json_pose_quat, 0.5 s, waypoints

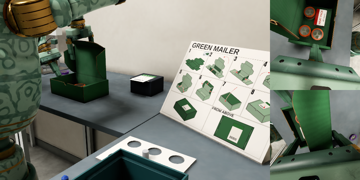R 447 -1 189, 14 0 -99, 99 -4 14, 110. L 399 127 83, 9 -55 -83, -99 5 -14, 0. Base. Camera -390 -905 392, 77 56 -30, 59 -81 -1
{"right": {"position": [0.447, -0.001, 0.189], "rotation": [0.051, 0.719, 0.691, 0.050], "gripper": 0.110}, "left": {"position": [0.399, 0.127, 0.083], "rotation": [0.160, 0.647, -0.705, 0.244], "gripper": 0.000}, "base": [0.000, 0.000, 0.000]}

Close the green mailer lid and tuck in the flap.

{"right": {"position": [0.376, 0.010, 0.176], "rotation": [-0.053, 0.720, 0.690, -0.050]}, "left": {"position": [0.398, 0.127, 0.073], "rotation": [0.156, 0.648, -0.707, 0.236]}}
